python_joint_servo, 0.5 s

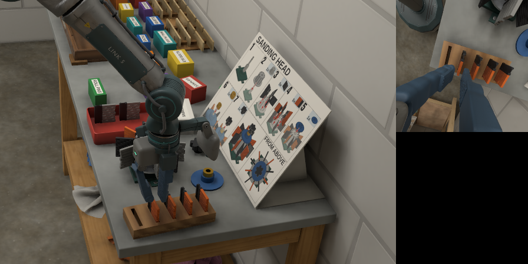R joints 24 52 83 0 45 62, 617 -257 95, 0 0 -100, 100 8 0, 17. Torso joints 281. Camera 291 -1296 993, 30 78 -55, 95 -31 8
arm.servo_j([0.411, 0.913, 1.447, -0.008, 0.779, 1.085])
arm.gripper.move(0.017)
torso.move(0.281)

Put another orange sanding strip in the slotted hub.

arm.servo_j([0.411, 0.982, 1.446, -0.009, 0.711, 1.086])
